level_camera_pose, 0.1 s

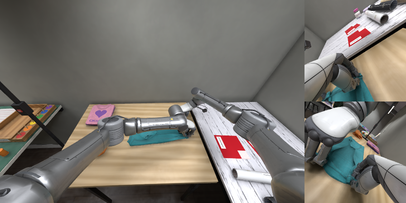R 213 657 558, -10 99 -2, -99 -10 -14, 4, tips 17 43 132, 24 63 134, 7 64 134, -11 60 131. L 227 656 420, -7 100 -1, -99 -7 -13, 2, tips 18 -45 132, 24 -63 134, 7 -63 134, -12 -60 131. Base. Camera 675, 0 65 76, 100 0 0
R553664390490599498401490486004t500500500i500500500m500500500r500500500 L557664355493600499401493487002t500500500i500500500m500500500r500500500 B500500500

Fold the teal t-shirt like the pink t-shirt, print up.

R553662389492600499401492486000t500508498i500496499m500498499 L556662355494600499401494487000t500495498i500504499m500503499
